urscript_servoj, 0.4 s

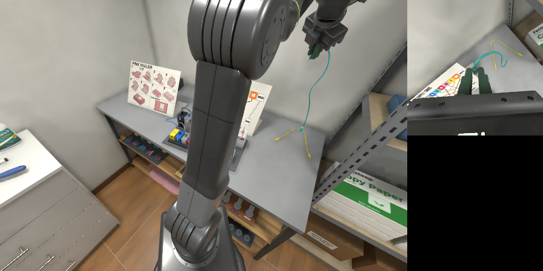R joints 43 23 52 1 70 32, 462 -466 490, 43 -39 -81, -89 -32 -32, 11. Torso joints 427. Base. Head -7 44. Camera -88 -11 672, 71 -8 -70, -12 -99 0
servoj([0.7577, 0.3964, 0.9006, 0.0153, 1.2203, 0.5565])
rq_move(230)
set_torso([0.427])
set_base([0.000, 0.000, 0.0000])
set_head([-0.1196, 0.7738])

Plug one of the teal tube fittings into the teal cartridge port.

servoj([0.6949, 0.3215, 1.1249, -0.1395, 1.2372, 0.4684])
rq_move(255)
